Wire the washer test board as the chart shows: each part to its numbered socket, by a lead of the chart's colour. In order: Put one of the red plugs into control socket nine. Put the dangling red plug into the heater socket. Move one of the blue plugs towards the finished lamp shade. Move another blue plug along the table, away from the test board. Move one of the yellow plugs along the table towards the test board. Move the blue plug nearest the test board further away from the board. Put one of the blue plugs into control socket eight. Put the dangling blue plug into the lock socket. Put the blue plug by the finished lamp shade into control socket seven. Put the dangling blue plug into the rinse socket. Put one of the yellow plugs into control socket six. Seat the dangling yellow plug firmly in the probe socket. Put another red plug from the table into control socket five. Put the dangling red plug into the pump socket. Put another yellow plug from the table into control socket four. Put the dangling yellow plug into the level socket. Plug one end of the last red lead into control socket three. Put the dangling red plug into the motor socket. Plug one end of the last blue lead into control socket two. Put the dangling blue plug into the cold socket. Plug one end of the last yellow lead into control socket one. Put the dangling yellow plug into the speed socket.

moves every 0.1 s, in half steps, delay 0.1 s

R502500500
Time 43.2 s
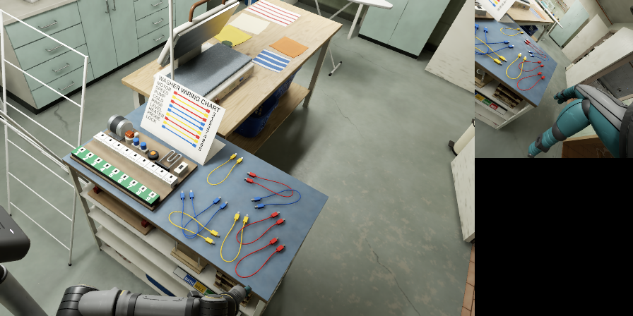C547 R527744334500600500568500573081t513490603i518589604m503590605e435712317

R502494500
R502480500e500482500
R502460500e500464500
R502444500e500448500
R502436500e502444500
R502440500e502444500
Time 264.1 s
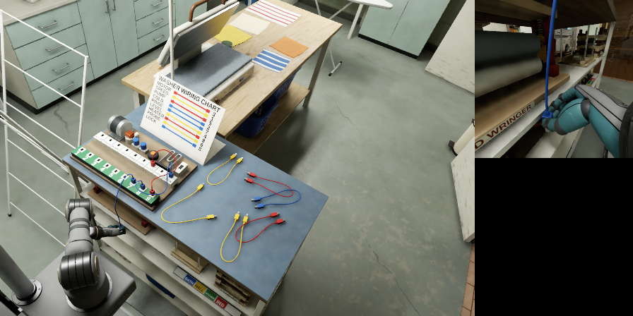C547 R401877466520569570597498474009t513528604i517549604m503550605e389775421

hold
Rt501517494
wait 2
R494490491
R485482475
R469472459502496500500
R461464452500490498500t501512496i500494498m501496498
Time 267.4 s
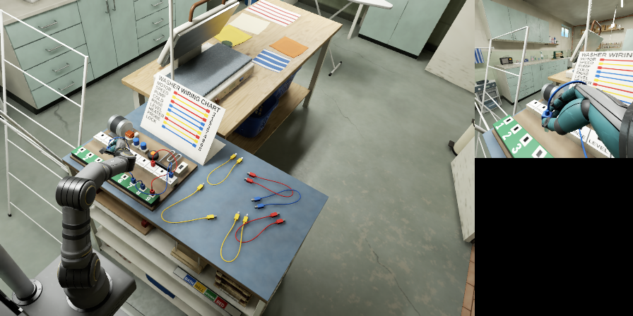C547 R400769499431567529529489595009t514528604i517550605m503550605e410706393

R589518585494558499500
R564536559498544500500i499489496
R538548536500528500500t501517494
R517552518
R507546507t501514495i500490497m501495498
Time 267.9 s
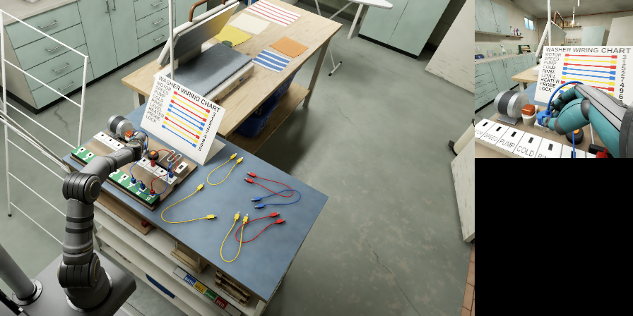C547 R417773516445569547560494580008t513529604i517551605m503549605e410713403

R502532502t501512496i500491497
R502518498500502498500
hold
hold
hold
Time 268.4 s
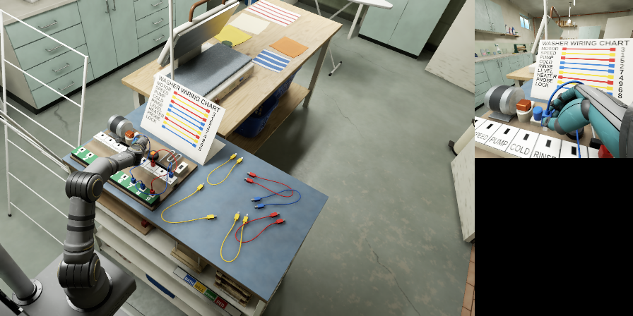C547 R418780517447569548562493578008t513529604i518551605m503549605e410715405

hold
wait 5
R500510498496506497500
R499520496495512493500
R497532493492518488500
R497538493491520486500
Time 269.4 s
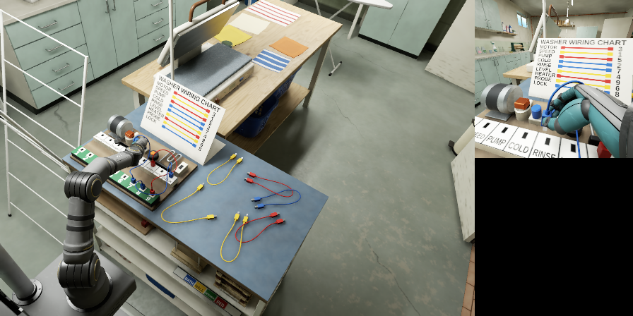C547 R418782516450571549565493576008t513529604i518551605m503549605e409715405

R497538493490518488500
R499534496492514490500
R501528496495508493500
R502520498
R502514498500502498500
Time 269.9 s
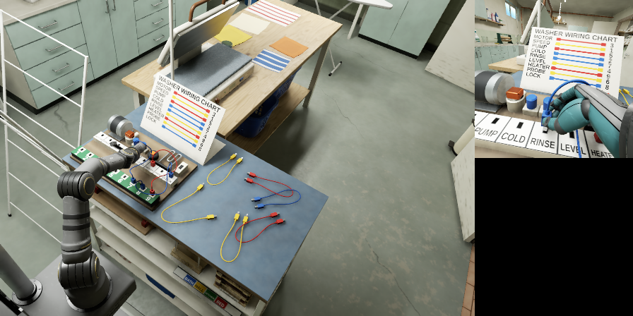C547 R418789516461577550571492569008t513529604i518551605m503549605e403717407

R502512500
R500508500
R500508500
hold
Rt501514495i499490496
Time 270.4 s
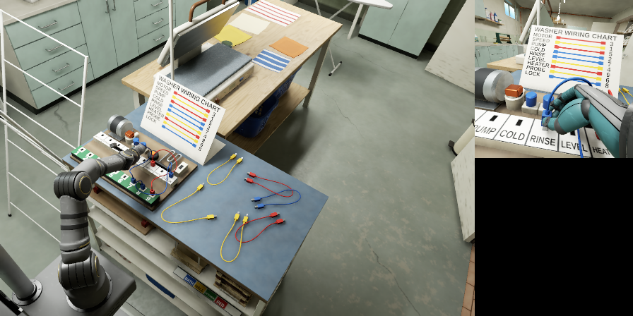C547 R418791516461577550572491569008t514529604i518551605m503549605e400718408

Rt501516495i499489496m500494498
Rt501517494i499488496
hold
Rm501493497
R500506498t502525488i499482492m501490495
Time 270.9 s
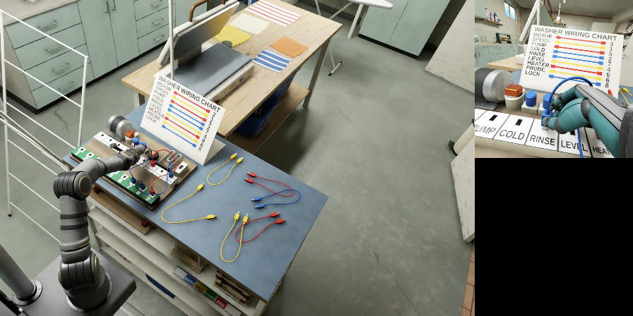C547 R418791516461577550572491569008t514530604i518551606m503549606e400719408

R498510498t504533482i498476488m501487494
R497516495t504533481m501487493
R497518495t504533481i496476488m501486493
R496518497
R497520495i497475487m502485492
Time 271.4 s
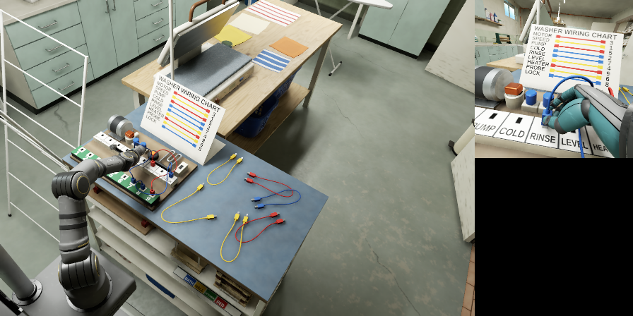C547 R418792515461577551572491569006t514531604i519551606m501550606e398719408

R497520495
Rt503530483i497472486m503492496
Ri497471484m502496498
hold
hold
Rt500529483i497470484m501497499
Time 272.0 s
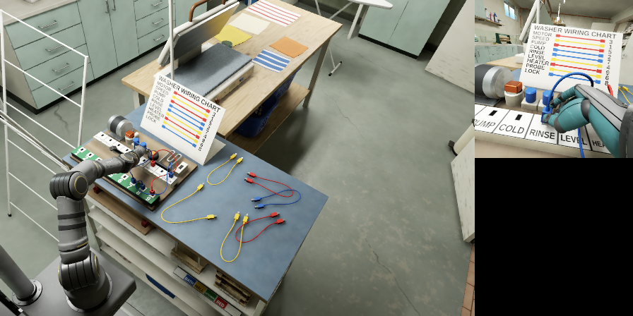C547 R418793514462577551572491569001t516534603i519553606m503542602e397720409

hold
R495512503
R493514505
R493516507
R493520507t499529484i497469484m501498500
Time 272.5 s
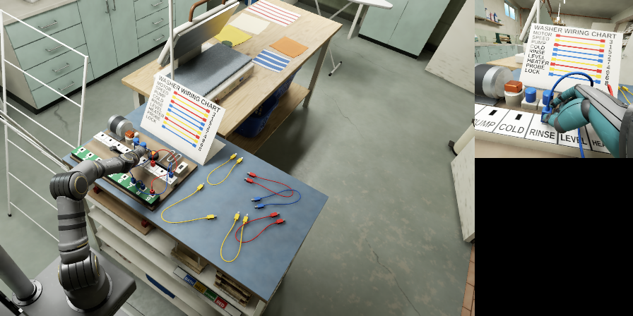C547 R418793514462577551572491569001t516534603i519553606m503543602e397720409

R493524505
R493528505t501530482i497473487m501495498
hold
R491526506
R493518505
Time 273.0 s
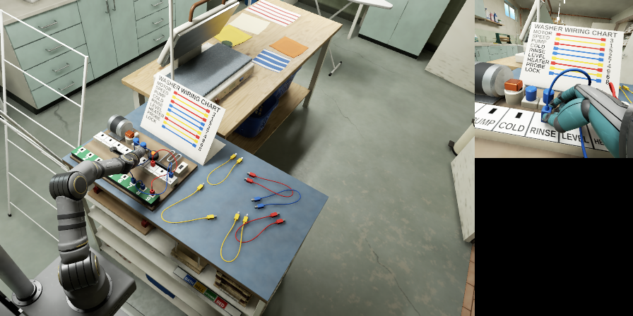C547 R418795515462577551572490569001t518534603i519554606m504542601e396721409

R497516504
R499512504
R499506506
R501500506
R503494507
R503492507
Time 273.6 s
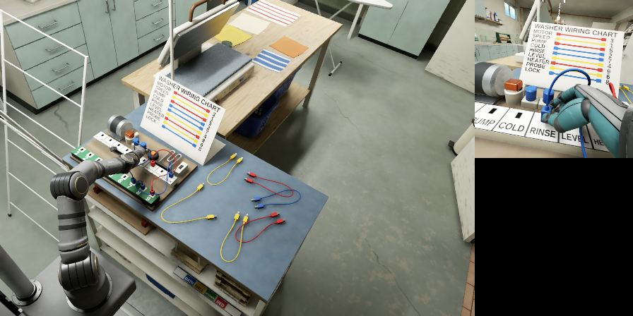C547 R418795515462577550572491569001t517534603i519553606m504542601e397721409

hold
hold
R501496504
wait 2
Rt500517493i499485495m500499500
Rt500501500i500499500m500499500
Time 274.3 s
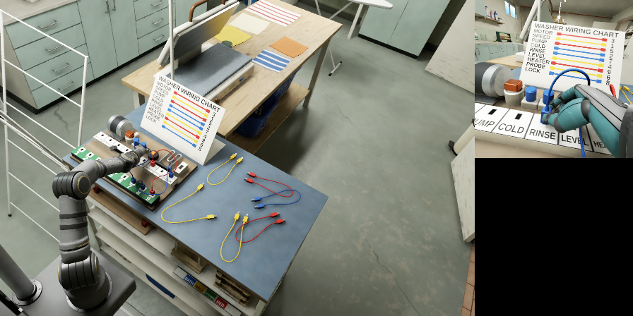C547 R418794515462578550572491569001t517533603i519554606m504540600e399720409

Rt500499500i500501500m500501500
Rt500499499i499502499m500503500
Rt500499499i500502499
Rt500499499i500503500m500504501
Rt498491500i500507500m500513503
Rt497487501m500520505
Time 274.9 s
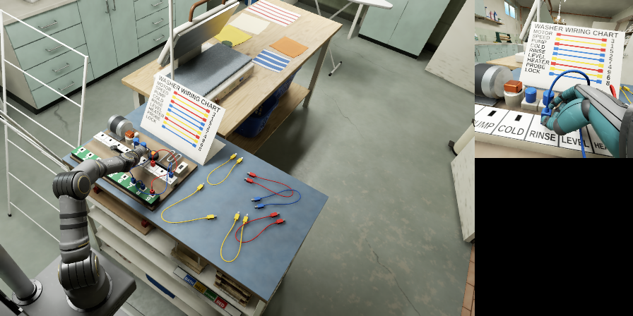C547 R418794515461578550572491569009t517529603i519557606m504543600e399720409

Rt497490501i499503499m500521504
Ri499500500m500515503
Rt498499500m500502501
Ri500499500m500497500
Rm500495500
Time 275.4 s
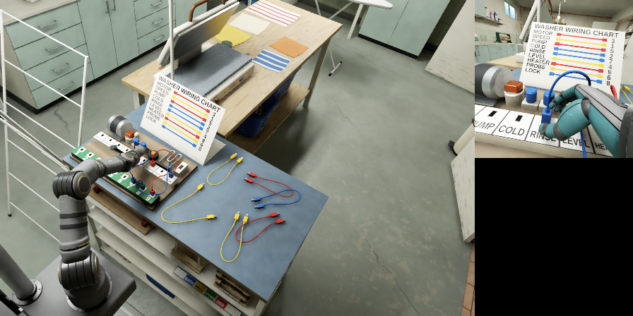C547 R418794516461577550572491569032t513518604i518561606m504564605e399720409

hold
R505496495
R513494488e499494496
R521488478e498486487
R523484468e500480482
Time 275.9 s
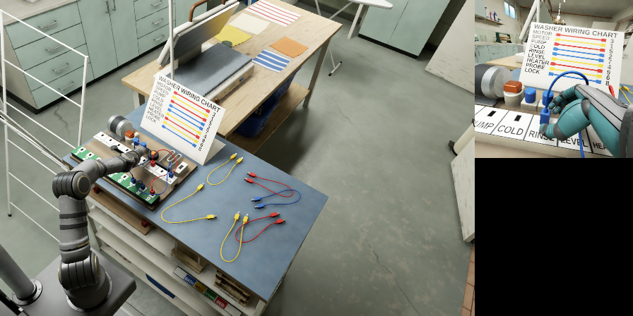C547 R419793515461577550572491569030t513518604i518560605m504560605e399720409

R518478459e497472473
R510474449e493466462
R495468440e489460451
R484462436e489454441
R476454434e495450432
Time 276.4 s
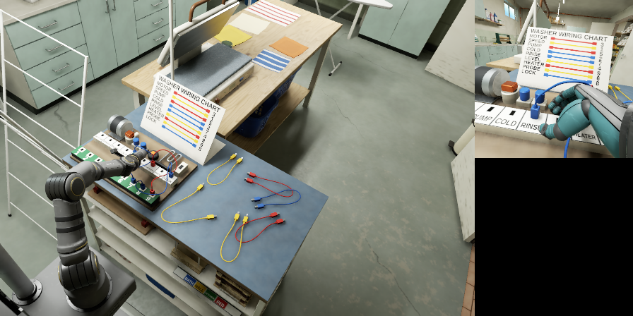C547 R420789506461577550572491569030t513518604i518560605m504560605e397714403

R472448435e502448425
R473440440e516450420
R476432444e531452416
R481432453e540460422
R487440465e541468435
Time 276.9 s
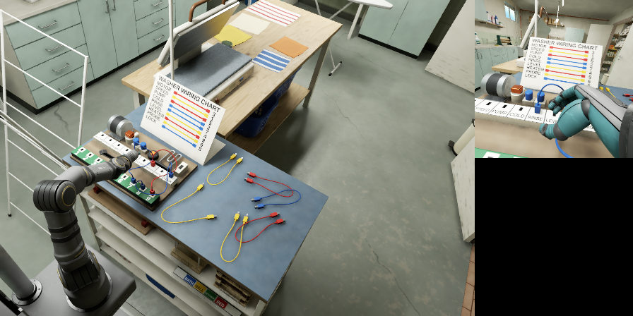C547 R415777493461577550572491569030t513518604i518560605m504560605e398704388

R492456476
R495470485
R498482489
hold
hold
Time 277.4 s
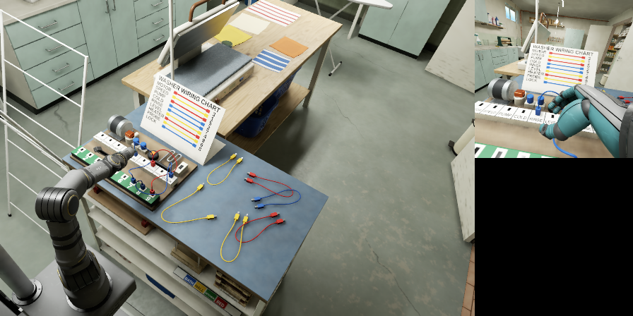C547 R413769489461577550572491569030t513518604i518560605m504560605e404700378

hold
hold
R519498498492512498500
R538494493483526495500e523498498
R566490486473538495500
R589488481468544498500
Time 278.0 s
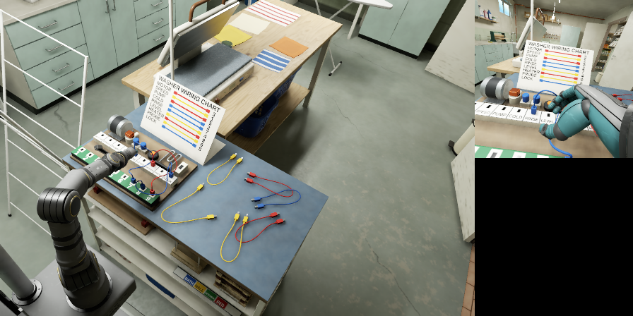C547 R416769488466581549577494564030t513518604i518560605m504560605e405699378

R613490475471540504500
R631494475478532508500
R650500474495518505500
R658506474511508498500
R658514472522498482500
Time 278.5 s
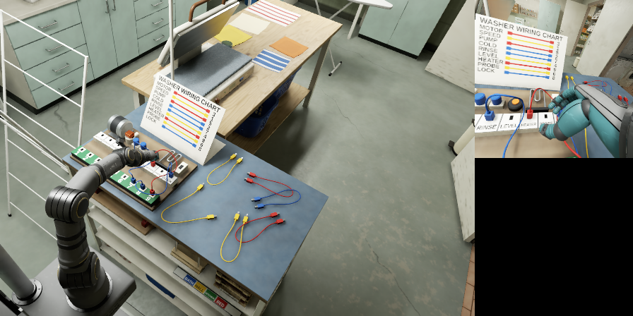C547 R440768484475587543589504545030t513518604i518560605m504560605e410700379

R653524469525490464500
R637532466522482449500
R624540461516476440500
R608542458508468438500
R597544454498462438500
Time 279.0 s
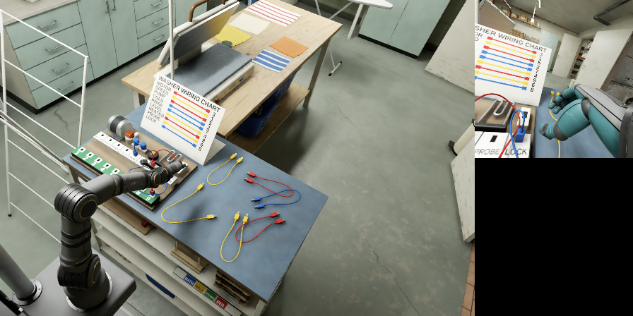C547 R469774477493584554581473552030t513518604i518560605m504560605e415701381

R585544449489456443500
R577544448480452447500
R572542445473450450500
R568540442468450453500
R564538441463450458500
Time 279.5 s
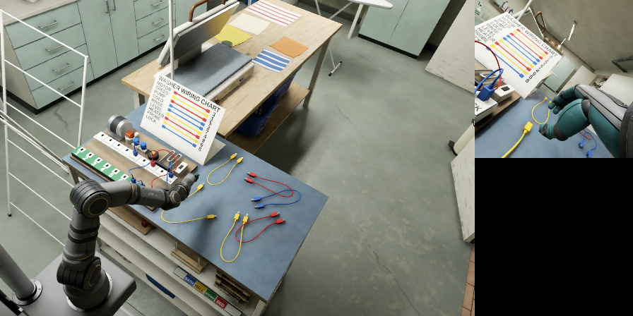C547 R487782467512588545545455577030t513518604i518560605m504560605e422704388

R563536441461448462500
R559534440456448463500
R557532440454450464500
R552530441453452468500
R547526446454456473500
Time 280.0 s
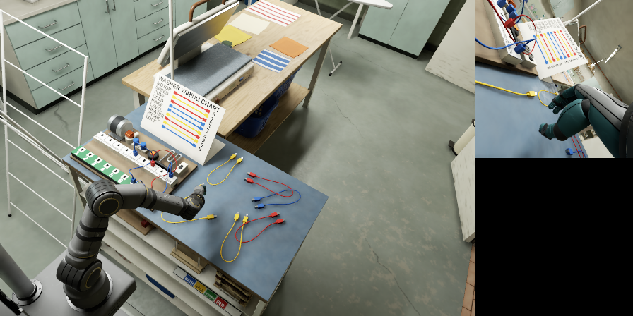C547 R499790454524594526503473596030t513518604i518560605m504560605e430708391

R539520455461464478500
R529516465469472484500
R519510475478482489500
R513506484485488493500
hold
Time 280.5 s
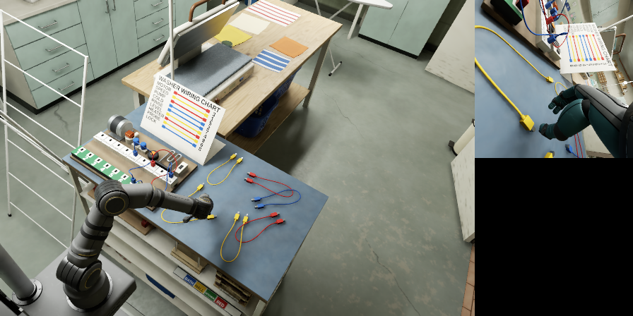C547 R506793446532594509479497598030t513518604i518560605m504560605e433712395

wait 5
R500500500
hold
hold
R501520504
R503540507
R505560507
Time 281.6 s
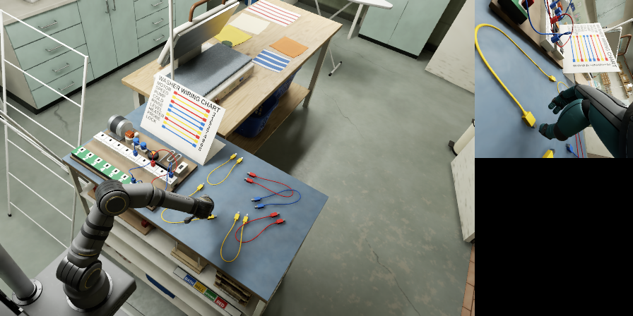C547 R507794445533594508478500597030t513518604i518560605m504560605e434713396

R505564505
R504558503500502500500
R502546502
R502534500
R500524500
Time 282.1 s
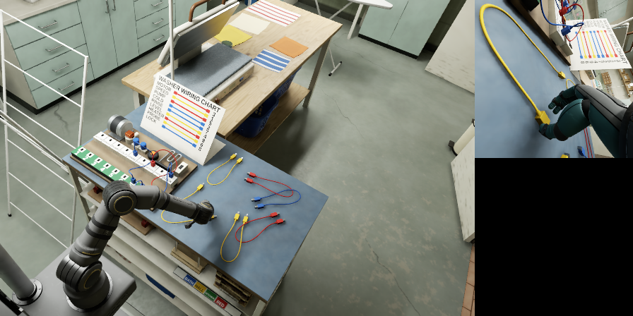C547 R507806446533594508478500598030t513518604i518560605m504560605e438717399

R500514500
hold
hold
Rt500502500i500498500m500497500
Rt500504500i500496500m500495500
Rm500495500
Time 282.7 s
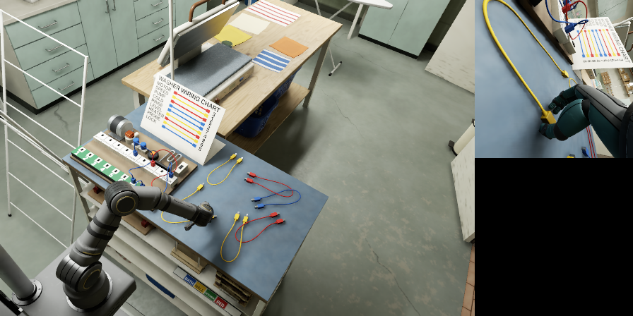C547 R507808446533594508478499598028t513519604i517560605m504559605e439719400

Rt500504500i500495500m500495500
Rt500503500m500495500
Rt500503500i501494500m500495500
Rt500503501i501494500m500495500
Rt500503501i501493500m500494500
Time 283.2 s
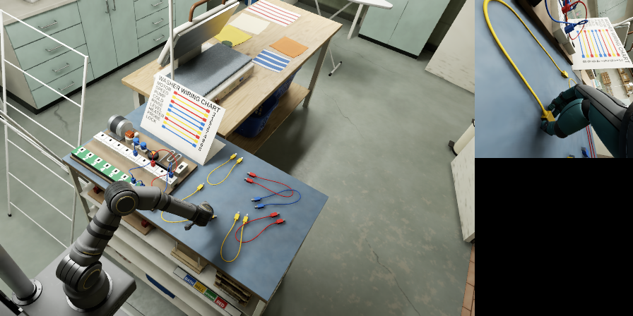C547 R507808447533594508478499598018t513523604i517558606m504551606e439719400

Rt500499500i500492499m500499499
Ri500491499
Ri500491499
hold
Ri500491499
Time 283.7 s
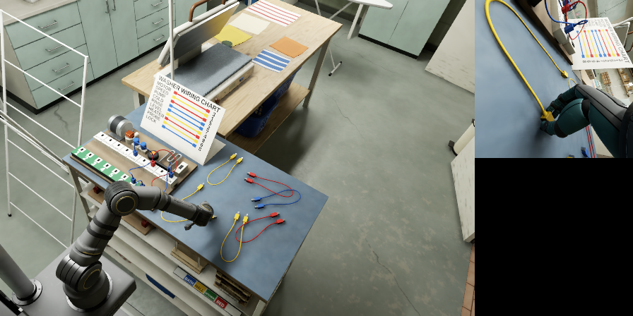C547 R507808447533594508478499598016t513522605i517551606m504550605e439718400

Rt500502500
Rt501509498i500493497m500498499
Rt501516496i500489495m500496499
Rt502520494i499486494m500495498
Rt502518494
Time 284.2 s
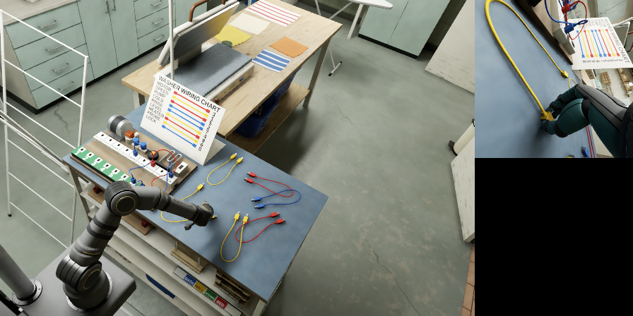C547 R507808447533594508479499598012t513524604i518549606m504549605e439718400

Rt502518494m500494498
Ri500485494
hold
hold
hold
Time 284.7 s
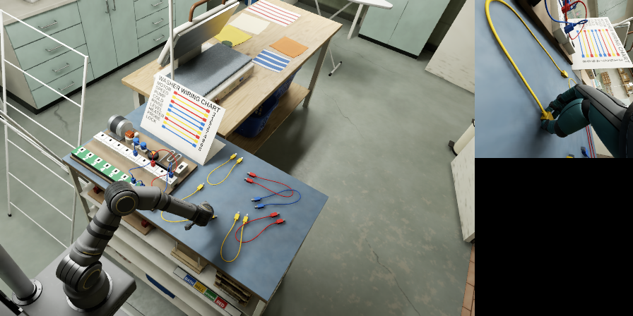C547 R507808447533594508479499598012t513524604i519548606m503549605e439718400

R501490496
R498472498500500500500
R494444499507502504500
R487418502517504505500t502513496i497490496m500496498
R479394504535510509500
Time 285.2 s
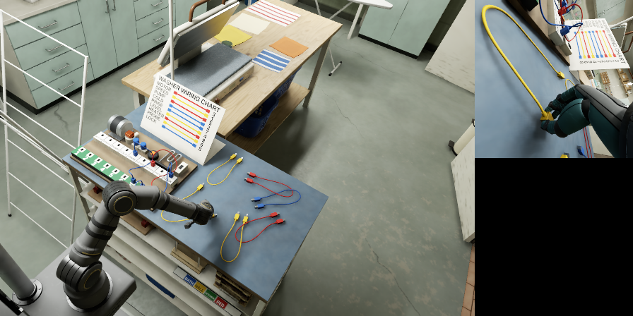C547 R507803446533594509479497598012t512524604i520548606m503549605e437717399

R468376506552514514500
R462362507566518515500t502514496
R458354508572520516500t503516495i500489496
R458348506577522515500t503518495i500488495m501495498
R458346506579522513500t503519494i499487495
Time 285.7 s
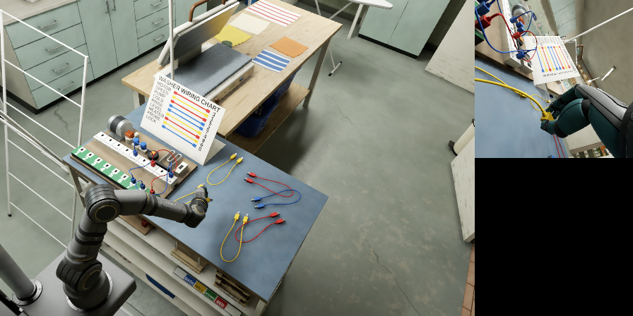C547 R500777449528587542492459591012t513524604i518548606m503549605e431705385

R458344506579520511500
R456344506580520509500
R454342505580518509500
R452342505579518511500
R448342504579516511500
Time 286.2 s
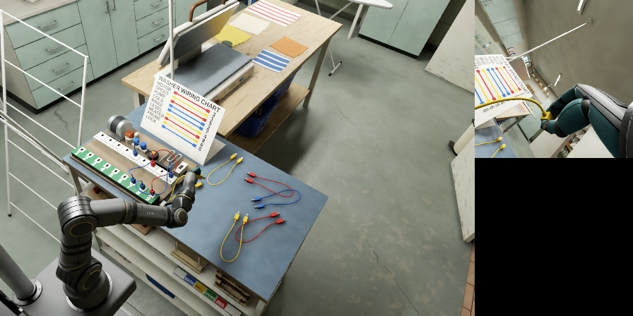C547 R491744451531555577507417556012t513524604i516548606m504548605e420698369

R445342501577516513500
R439344500575514513500
R437346498573514514500
R436352496570512516500
R436360492564508517500
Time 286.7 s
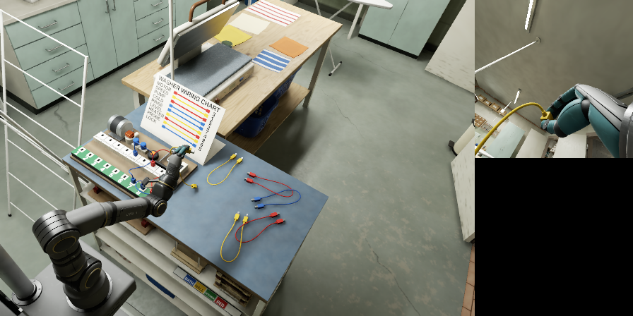C547 R479711452537513592519402506012t513524604i516548606m504548605e412697356

R445384491554506517500e492506460
R455408489542504514500e496506469
R471440494528502512500t501514496i501490496m500497498
R482462497519502508500
R492480498
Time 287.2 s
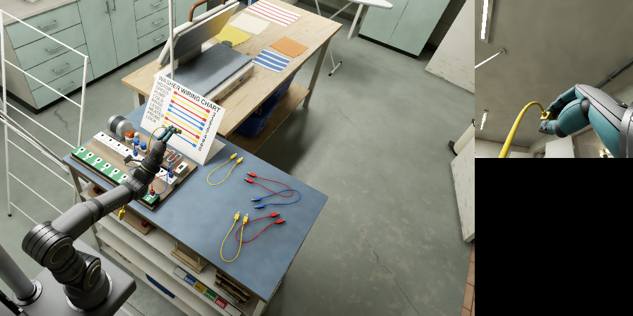C547 R469690450541487590528408474012t513524604i518548606m504549605e409698349

R496490499
R500496500502500500500
hold
hold
hold
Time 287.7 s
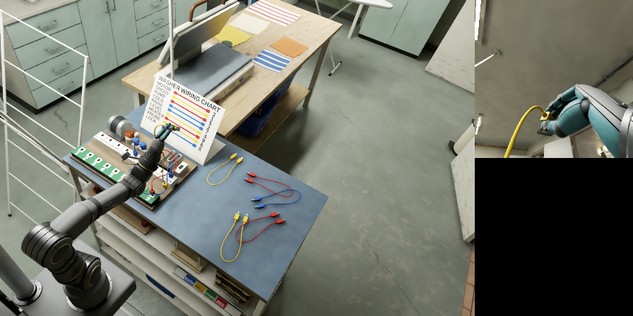C547 R468688450541484590529409471012t512524604i518548606m504549604e409698348

hold
hold
R504500501
Rt504514496i499491497
hold
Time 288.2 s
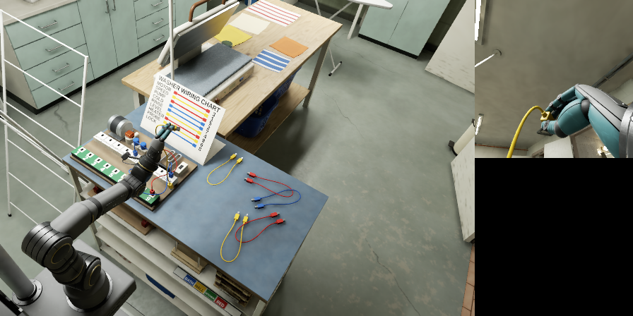C547 R468688450541484590529409471012t512524604i518548606m504549604e409698348

hold
hold
hold
hold
hold
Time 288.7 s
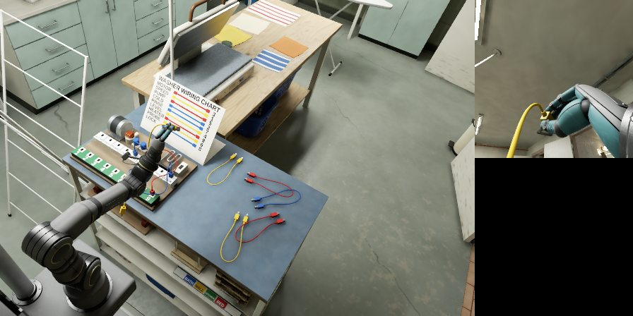C547 R468688450541484590529409471012t513524604i519548606m504549604e409698348

hold
hold
hold
hold
hold
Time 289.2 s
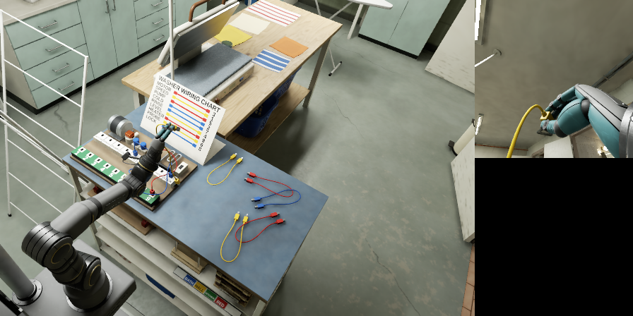C547 R468688450541484590529409471012t513524604i519548606m504549604e409698348

hold
hold
hold
hold
hold
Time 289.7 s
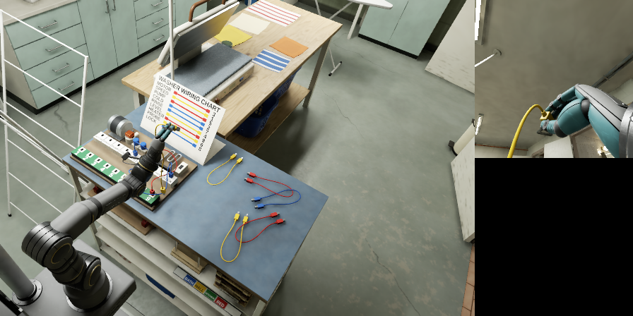C547 R468688450541484590529409471012t513524604i519548606m504549604e409698348

hold
hold
hold
hold
hold
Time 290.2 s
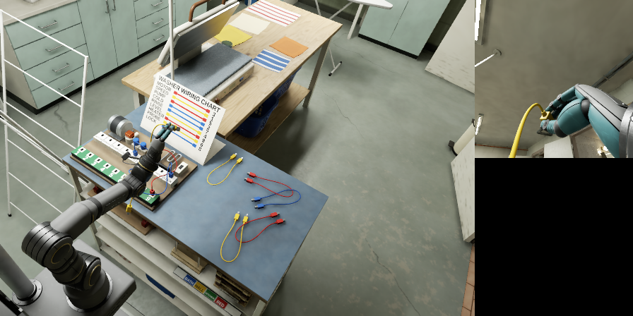C547 R468688450541484590529409471012t513524604i519548606m504549604e409698348

hold
hold
hold
hold
hold
